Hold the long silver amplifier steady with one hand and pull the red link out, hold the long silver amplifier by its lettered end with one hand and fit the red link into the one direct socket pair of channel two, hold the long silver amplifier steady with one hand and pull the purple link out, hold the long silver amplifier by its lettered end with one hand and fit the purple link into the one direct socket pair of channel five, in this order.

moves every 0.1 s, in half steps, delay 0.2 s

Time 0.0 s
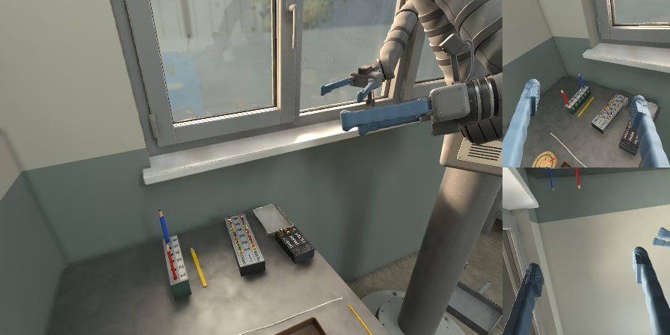C528 R566555469422516439562501421124e664488549 L544546373415531542552538577124e585477412

hold
L496508493492498498500
L487520482479494492500
L476534470463490486500
L467546459450488482500
L463548453442488480500
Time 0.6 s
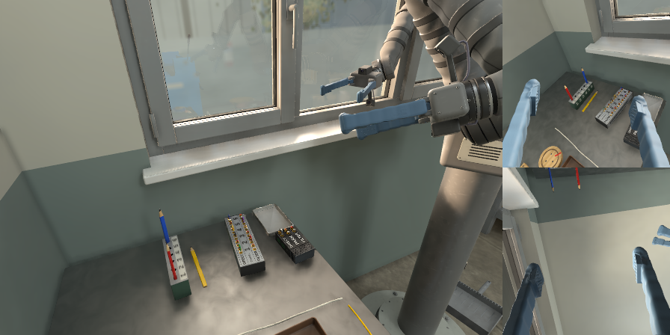C528 R566555469422516439562501421124e664488549 L542549371415539535551544574124e579482418

L462548448437490479500
L461542449437492479500e419652582
L460538452435494480500e431664574
L458536456434496482500e443678567
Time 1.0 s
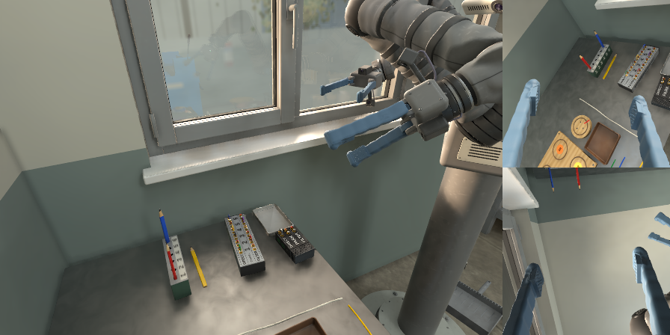C528 R566555469422516439562501421124e664487549 L535558361421560511554562556124e563505433

L455534460434498482500e455692557
L454532465435500484500
L450530473435504484500
L446534482434508485500
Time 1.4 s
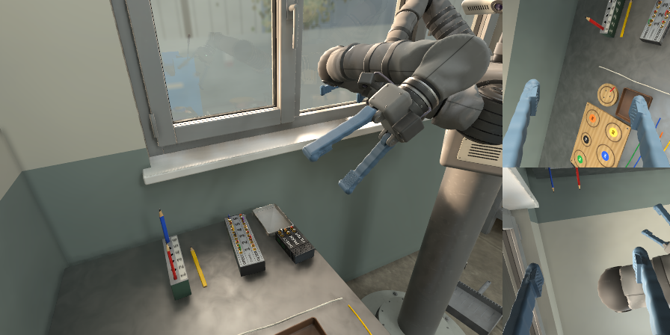C528 R566555469422517439562501421124e664487549 L527564354428568484562573529124e554538443

L441538490434512485500
L441548500437516486500
L437558509438520485500e561702487
L438570518442524487500
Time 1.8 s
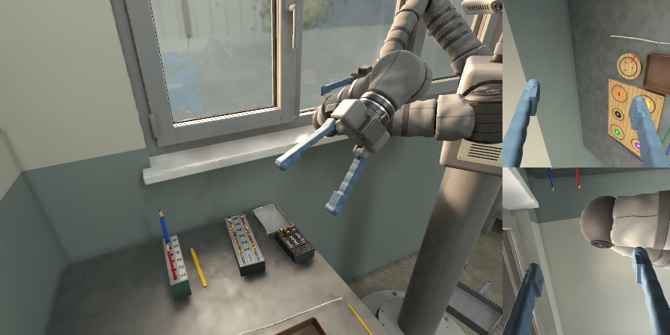C528 R566555469422516439562501421124e664488549 L517571351433563461571571494124e556577445

L443578526446528487500
L454578529455526488500
L465570527466522491500
L479550518480516494500
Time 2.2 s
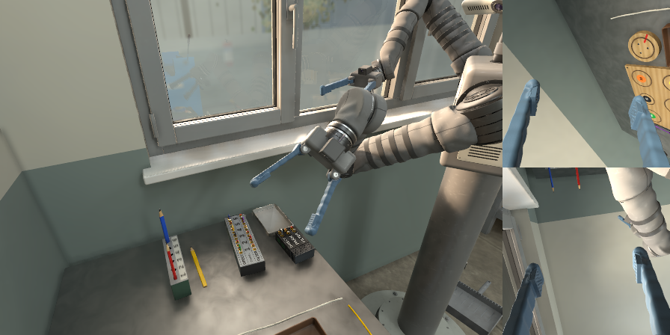C528 R566555469422516439562501421124e664488549 L507584356432555451573556461124e571608442

hold
L498508504
hold
hold
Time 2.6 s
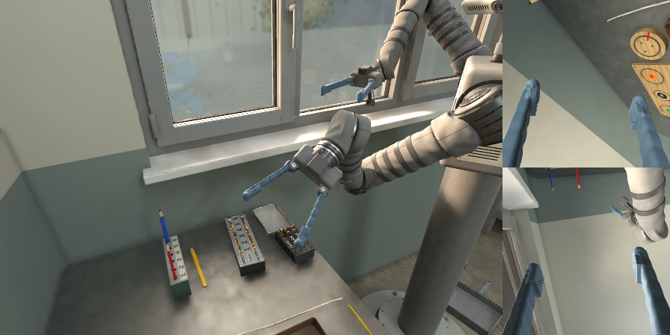C528 R566555469422516439562501421124e664488549 L504590358430552451571550451124e578617440

hold
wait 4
R485496488508496505500e489506498 L474480504487506501500
R472494475516492511500e477512498 L445458511474514500500
R462492463525488517500e467520500 L412436522458522498500
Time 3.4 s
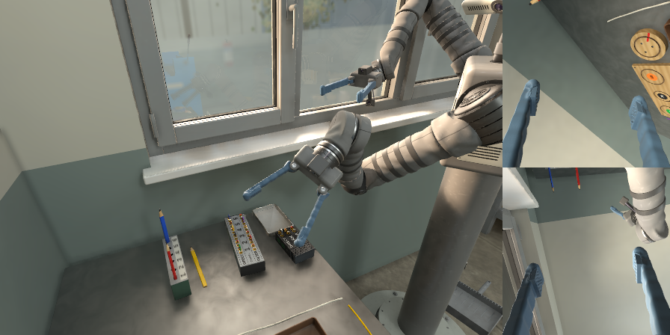C528 R566554468423517439562502422124e663488549 L503589358429551451571549450124e578617439

R463492457532484520500e465526505 L394424531447526498500
R470494460534482521500e470526505 L389420542438528496500
R476498466536480522500 L390426546434528497500
R486500474534480524500 L396434552434526497500
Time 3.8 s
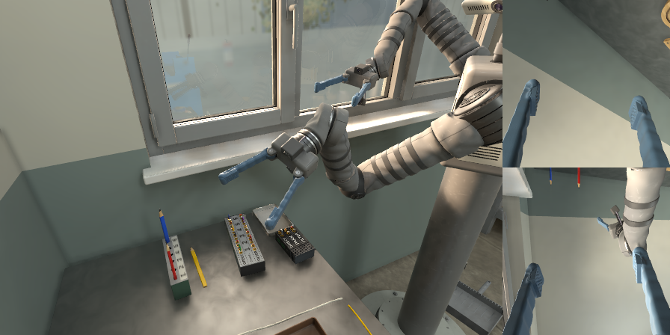C528 R559553461426519435568524430124e657492549 L485577363423538448563529428124e574617432

R490502480534480524500 L399444554432526498500
R496504486534480521500 L407456555431524496500
R498506489534482521497 L413468553431522496500e497520428
R500506496534482524500 L422480552431522496500
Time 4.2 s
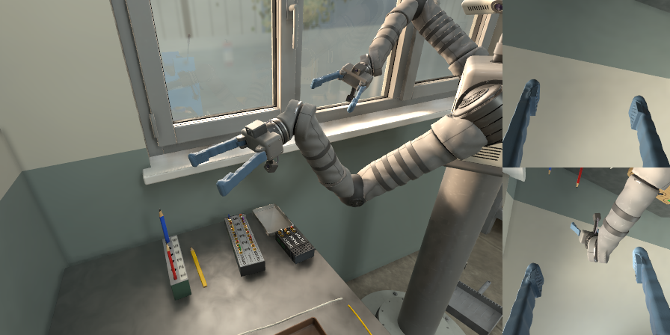C528 R557553457432524431570547447124e655493549 L467566372416519448551493414124e571619423

R502506499534480524487 L427490549431520496500
R503506505534480524500 L433498547431520499500
R505506508534482524477 L438504544431520499496
R507508507534480524500e503530534 L448512538431520499500
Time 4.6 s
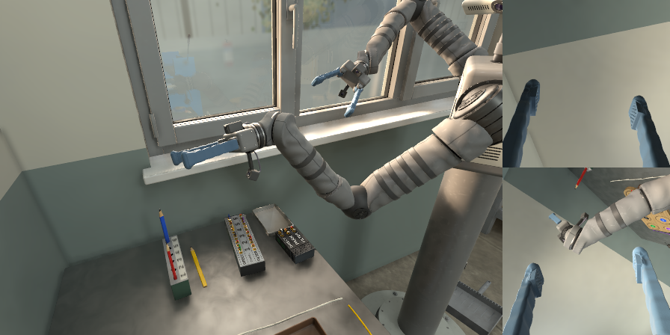C528 R557554457436529429567567468112e654496551 L453563381411500454541456420124e571621411

R509506506534480524489e493584571 L455514533430518502494
R504506514534482524500e484640598 L464518532431518503500e515512419
R506504520534482524490e485642588 L470518531434518504500
R496506509502500499500 L500500504504500500500e498500504
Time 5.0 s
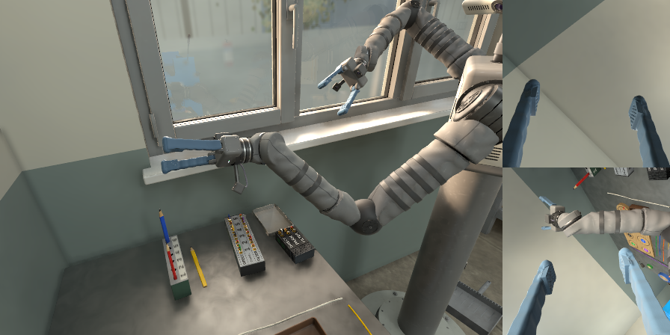C528 R559555456440535428558581490090e654506560 L445565387407483468534426442118e573624397

Le493496530
R499498503501500502500 L511490495
R497500507
L499500503500498500497
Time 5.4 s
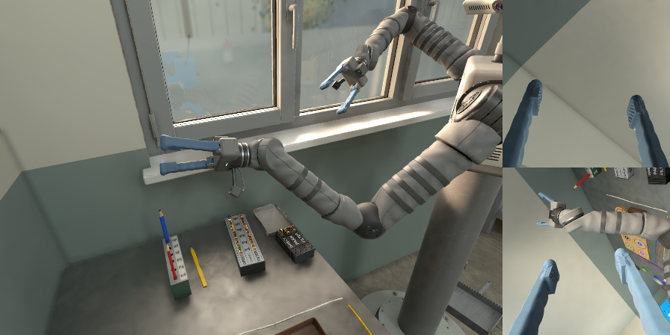C528 R559556457440535428559580490080e654505560 L445565387407484467533426441118e573624397

R499500503501500502500 L499500503
hold
R500498500
Re496516509
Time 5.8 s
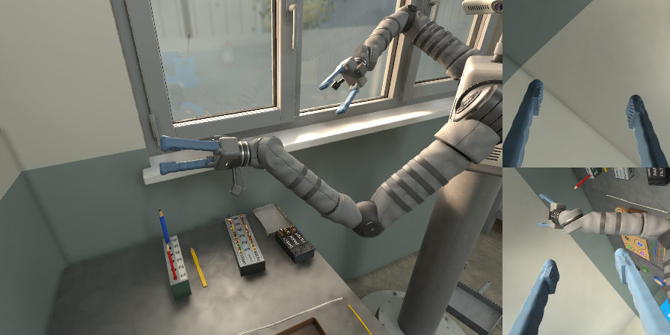C528 R558555458440535428558581491080e654504559 L445565388407484467534426441115e573624398

hold
hold
hold
R508478479506492510491
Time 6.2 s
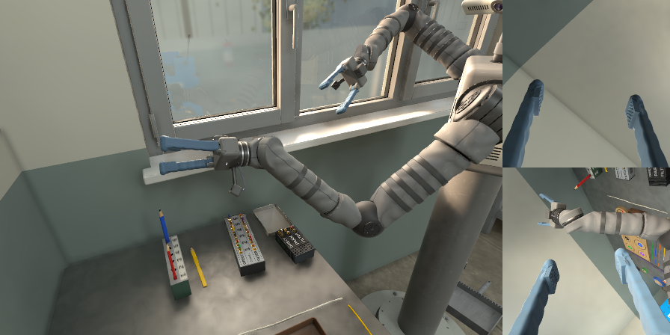C528 R558555457440535428558581491080e654504559 L445565388407484467534426441115e573624398

R517454456514486522482
R529428430523476535500e500470474
R540418413528472544473e501466468
R546418409531468549500e501468468
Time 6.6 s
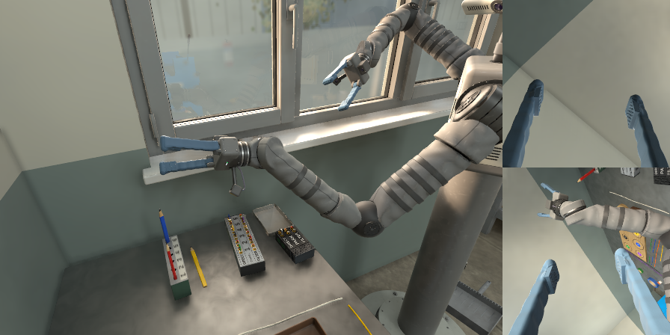C528 R561548451441534426549587501080e654501556 L445565388407484467534426441115e573624398

R550424411532468551475e500472469
R552438417533468552500e494484475
R548448429532468553492e488496484
R542462440533470552500e476516496
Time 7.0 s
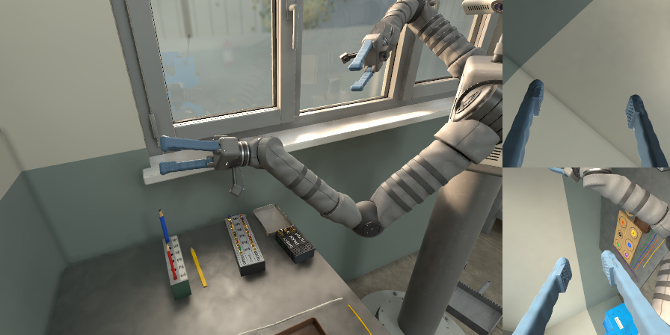C528 R570534435446532422517595527044e654496551 L445565388407484467534426441115e573624398

R534470450533472552491e476520499
R524482466533474552500e478518500
R514492477532474553491e479520501
R508504490532474551500e474536512
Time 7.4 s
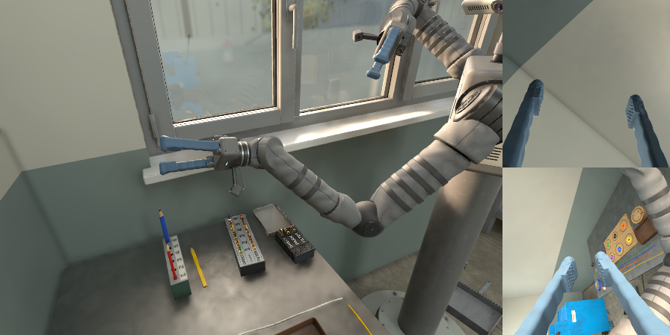C528 R576529425450531419479586546027e651498550 L445565388407484467534426441115e573624398

R500510500531474545500e468554520
R499512506525478536500e467558523
R498510508520482528500e474552519
R499508506511490517500e484534512
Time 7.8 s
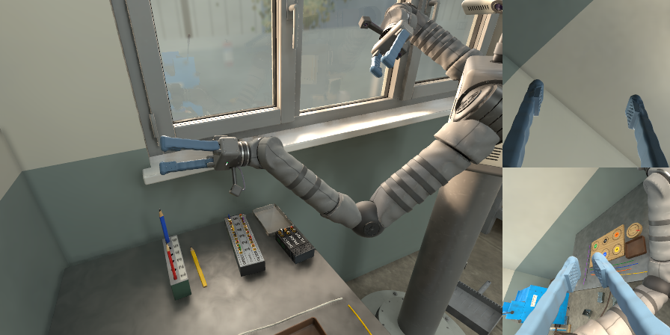C528 R577530424453533418449566555018e645505552 L445565388407484467534426441115e573624398

Re494516506
hold
hold
R500500500
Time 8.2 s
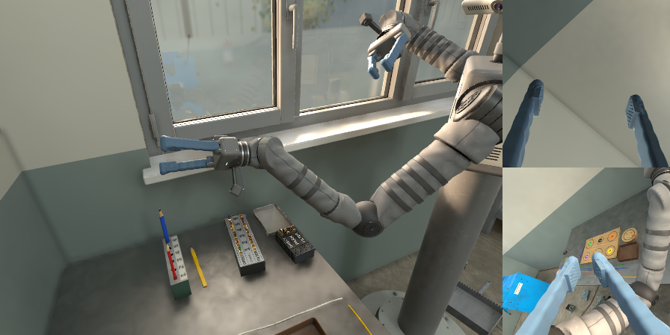C528 R577531425455533417442559556018e643510554 L445565388407484467534426441115e573624398

R497498499503500501500 L498502501498502501497
R478486495509508504500 L494504506487506501500
R456474487517516508500 L489508512472510501500
R443468482525528513500 L486514519456514502500e513508454
R441470481531536518500 L484514524444518505500e516506440
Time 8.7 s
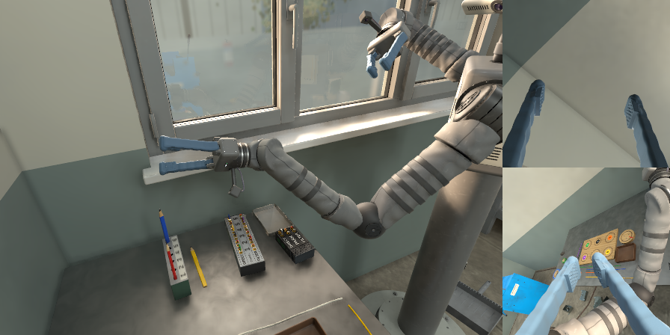C528 R573529424451536421443555561018e644505550 L444566389406481471533422446112e573624394

R446478487533540522500 L489516528438520506500e518502424
R454486494532540527500 L495512529437520509497e518494408
R462492500529536534500 L503512534436522512500e517488404
R470492505525530543500 L509512540436524512500
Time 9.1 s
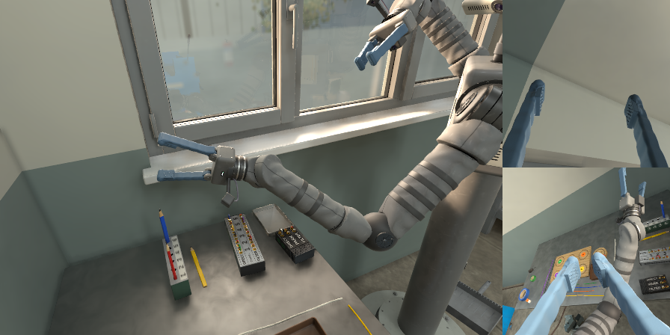C528 R564525421430542442453535581018e652484530 L441568393405470490531409474109e576624382

R478492502519520549500 L517512541436524512500
R485488498513506551500 L521512544438526514500
R493486493507492548500 L527514547438526514500
R500488488505480542500 L531518549439528513497
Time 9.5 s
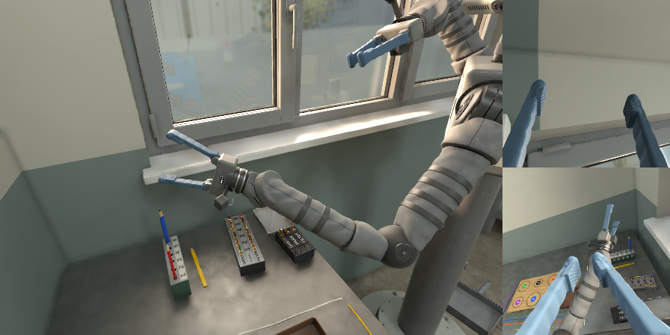C528 R559523422414527457458511590018e650482522 L444570401408464517537407506109e579621366

R504490488503476531500 L538522552439528513500
R505494490502478522500 L540528553440530514495
R505496492501486513500 L544534550439530513500
L544542548439530513500
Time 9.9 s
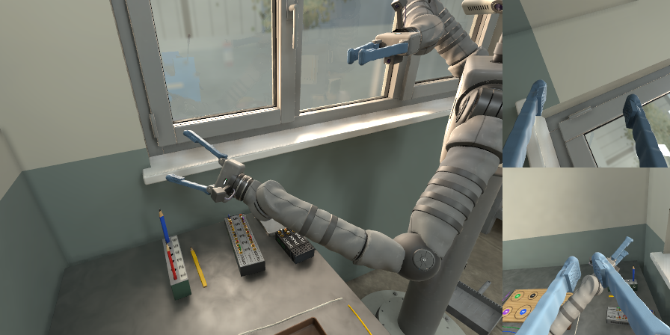C528 R559521420416510447446499584018e642492530 L450574410416469545548419533104e581615354

L548550545438530511500
L549560544440532510500
R498502501 L549568540440532507500
L550576534440532507500
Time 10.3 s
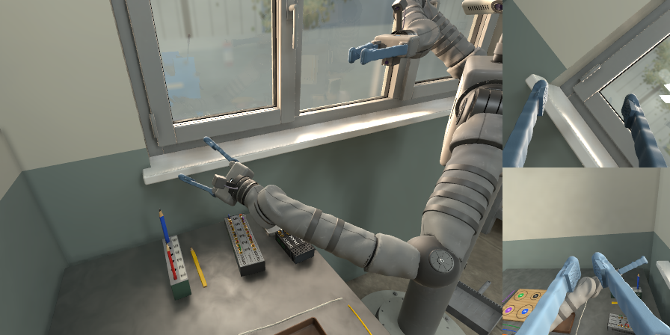C528 R559521419417507444444497583018e641494531 L459583419428485568561439551104e582608345

L550582527439532505500
L549588521438532504500
L546594513440532503500
L546598506440534503500
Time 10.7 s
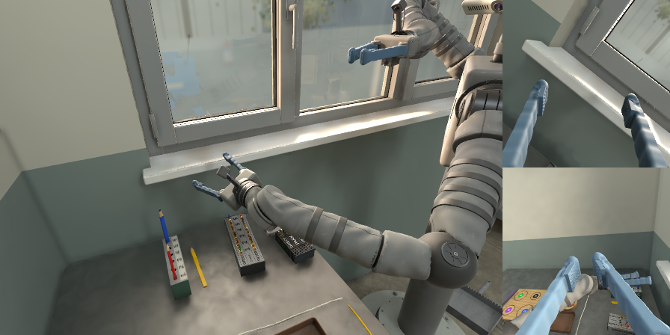C528 R559521419417507444444497583018e641494531 L468598424443511582573462556104e581598338

L546600502439534501500
L546600494440534498500
L544602487440534498500
L541604479441534497500
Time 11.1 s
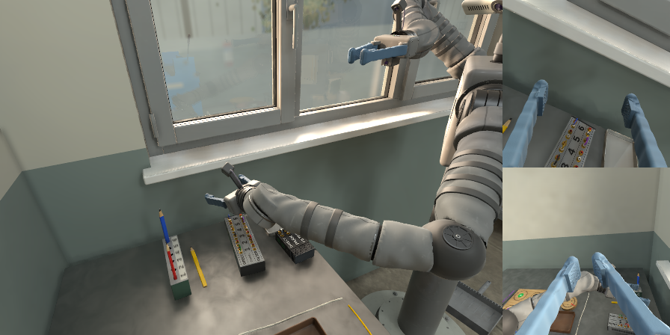C528 R559521419417507445444497583018e641494531 L476616425460542582585483550104e577587335

L536602475444534498500
L531596473450532496500
L522586479463524498500
L515572486475516497500
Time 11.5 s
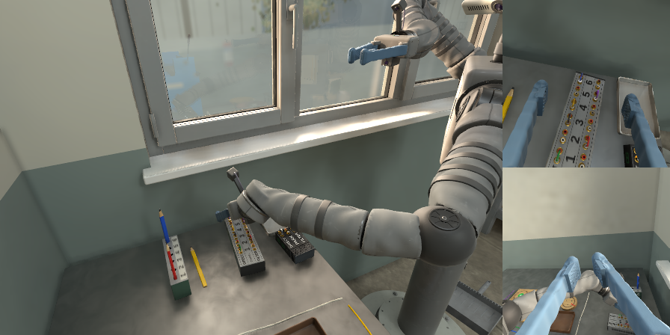C528 R559521419417507445444497583018e641494531 L483635421477569569594497534104e572583338

L510546494
hold
hold
L500500500498500501500
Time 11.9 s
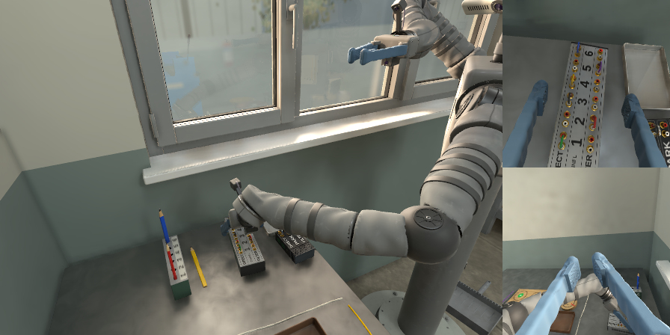C528 R559521419417507445444497583018e641494531 L485644419483576563596499528104e570586340

hold
hold
R503504501507486503500e507504519 L495508508
R508510505515472505500e513510539 L492520514
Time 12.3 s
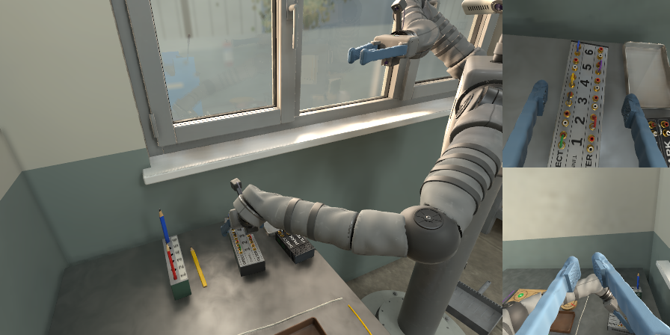C528 R559521419417507444444497583018e641494531 L485644419482576562596500527104e570586340

R512524523529460501500e537496550 L492536517
R518542543542458492500 L495548515
R523560573552466481500 L496552509
R526570600557480471500 L499548506
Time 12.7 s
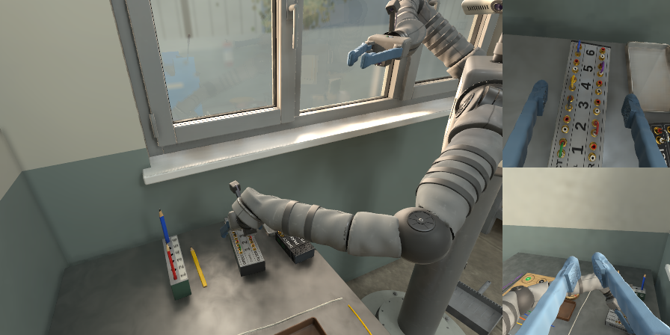C528 R561525423430517431429485568018e646493538 L484650421483576562596500527104e570590344

R532572622555498460500 L499540503
R537570633552512455500 L500530500
R543566639547524451500e616414365 L501520502
R548562640542532450500e587444383 L500512500
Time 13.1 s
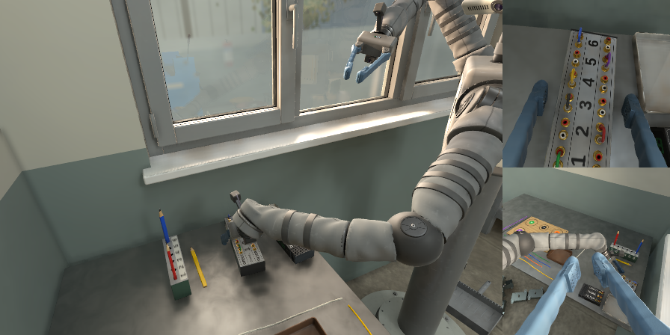C528 R566539443442553438421480557018e669473527 L484657422482576562596500527104e570594347

R555558638538540448500e562466411
R560554635535544447500e539480438 L500502500500500500460
R560550628531546447500e518490465 L498500501500500500460
R562544620526548448500e503496479 L498500501500500500460
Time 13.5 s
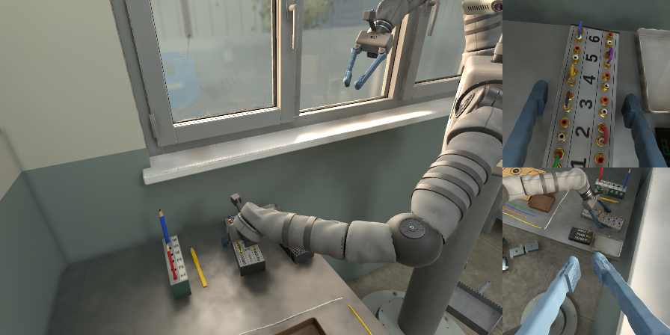C528 R576549467453581465429489570018e682466512 L484659422482576562596500527104e570595347

R560538606523548450500e491500486 L500500500500500500460
R557532589518544453500e481504493 L500500500500500500460
R546524568513536461500e478506502 L500500500500500500490
R534518550510528470500e477506508 L500500500500500500490
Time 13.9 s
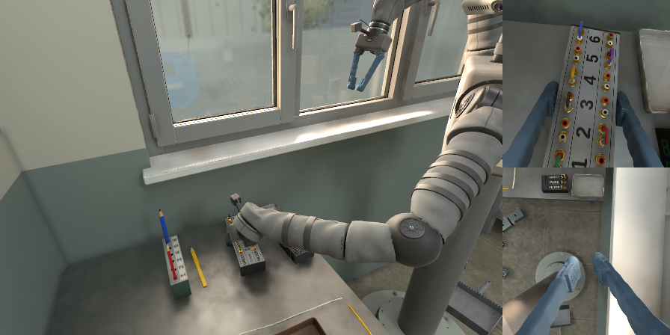C528 R587556487473595487449497586018e682466510 L483659422482576562596500528074e570595347

R520510528507518481500e483506506 L500500500500500500490
R509506511e489502502
Re494502499
hold
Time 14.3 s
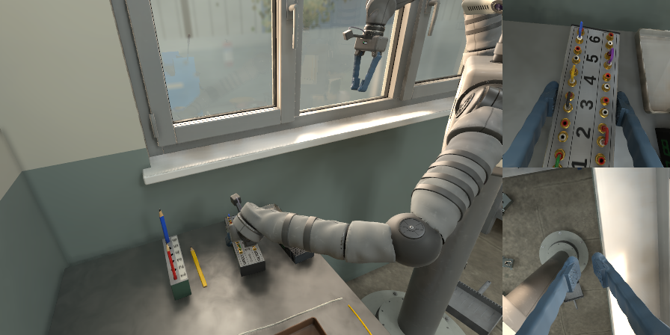C528 R592558494485599494461500592018e679466512 L483659422482576562596500527074e570595347

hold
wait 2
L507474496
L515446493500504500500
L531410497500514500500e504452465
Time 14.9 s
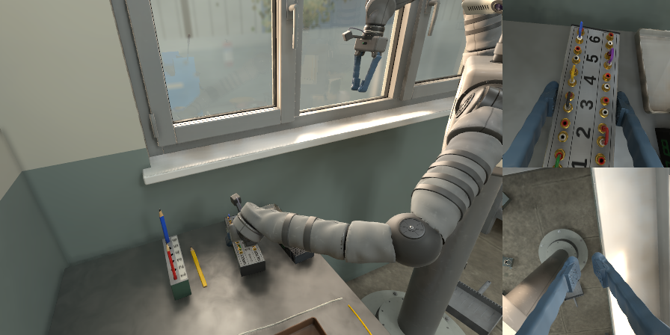C528 R592558494485599494461500592018e679466512 L484659422482576562596500528074e570595346

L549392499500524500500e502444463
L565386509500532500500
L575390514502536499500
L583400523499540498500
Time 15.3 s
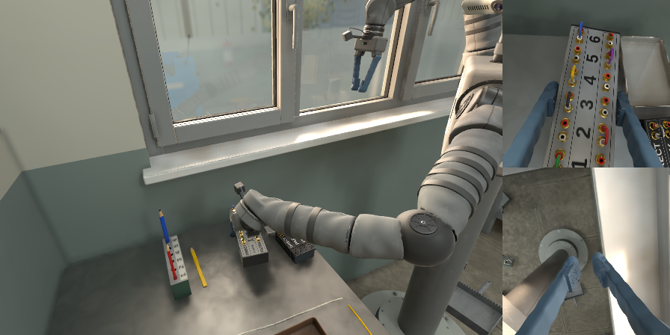C528 R592558494485599494461500592018e679466512 L490644422488577563598500519074e571585339

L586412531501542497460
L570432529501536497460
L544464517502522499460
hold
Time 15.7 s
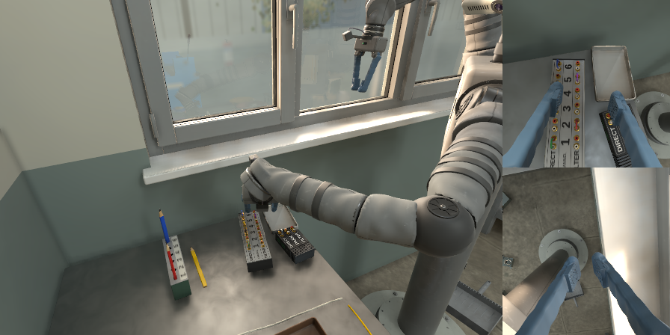C528 R592558494485599494461500592018e679466512 L504626426502577564600501495064e571576336

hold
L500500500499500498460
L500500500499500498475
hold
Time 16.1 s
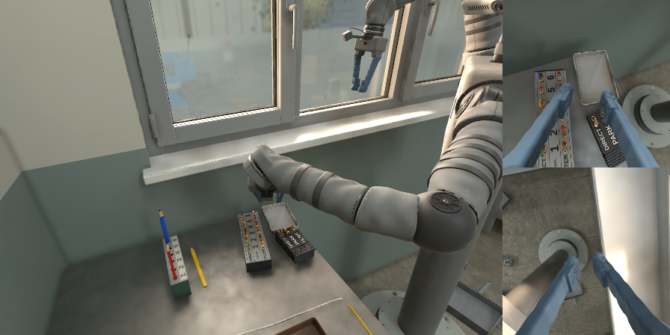C528 R592558494485599494461500592018e679466512 L508623428507576564599500489024e570576336

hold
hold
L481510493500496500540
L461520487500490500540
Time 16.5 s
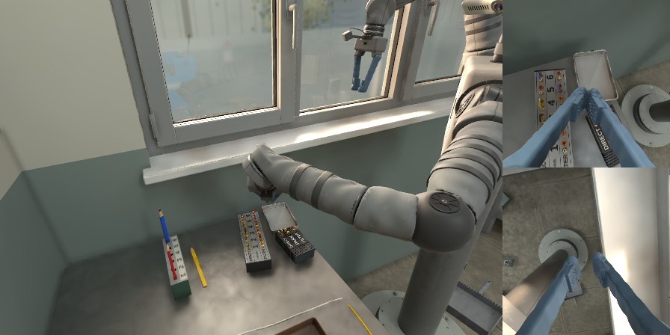C528 R592558494485599494461500592018e679466512 L508623428507577564599500489000e570576336

L442538480500482500540
L436554477500474500540
L442568480500470500540
L454572484499470503540
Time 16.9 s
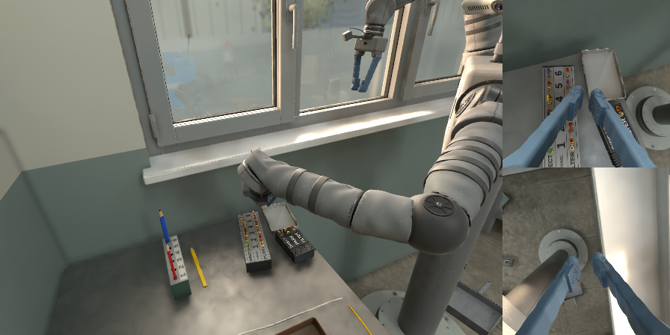C528 R592558494485599494461500592018e679466512 L501627425503576564600499496034e569580339

L473566491499476503539
L485552495499482503500
L494532499
hold
